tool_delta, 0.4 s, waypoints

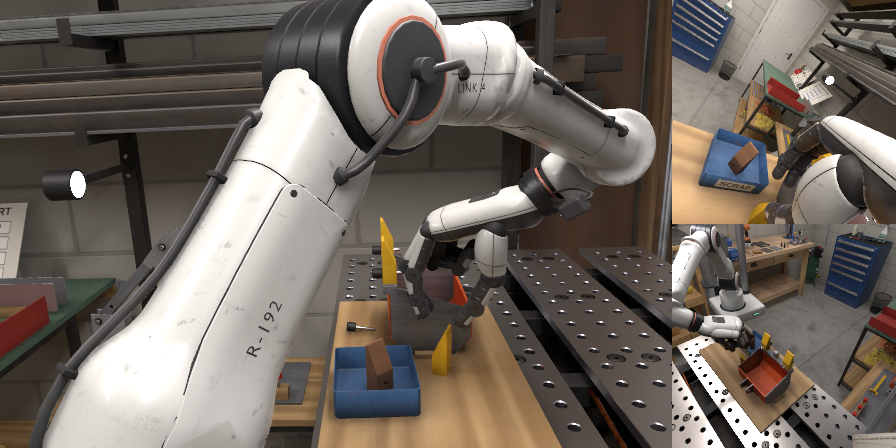R 135 303 700, -20 98 9, -88 -22 41, 31, tips 22 40 176, 33 92 178, 9 93 178, -14 57 94, -30 55 84. Base. Camera 1373, -1 24 97, 100 5 0

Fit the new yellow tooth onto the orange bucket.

R483490544500500499496t500501500i500499500m500498501r500500500l501500500 B500500500
